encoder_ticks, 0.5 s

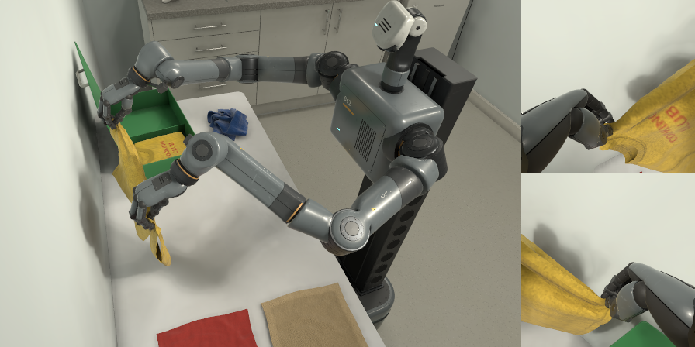R joints 62 52 -35 81 50 -68 30, 765 -270 387, 20 1 -98, 98 6 20, 0, tips 15 51 118, 24 58 124, 6 61 125, -13 52 121. L joints 68 35 -43 84 33 -81 51, 746 99 384, 20 1 -98, -98 -5 -20, 0, tips 15 -46 120, 24 -58 125, 6 -58 124, -13 -51 121. Torso joints 657. Base. Camera 768 720 1106, -31 -64 -70, -92 38 5
2754,2643,1647,2969,2622,1269,2386,0,15,51,118,24,58,124,6,61,125,-13,52,121,2826,2444,1563,2999,2424,1122,2631,0,15,-46,120,24,-58,125,6,-58,124,-13,-51,121,657,0,0,2048

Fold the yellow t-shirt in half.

2754,2642,1647,2970,2618,1274,2388,0,25,86,91,22,28,107,6,41,116,-13,53,121,2825,2445,1564,3001,2420,1125,2633,0,25,-87,90,22,-27,108,6,-42,116,-13,-51,121,657,0,0,2048
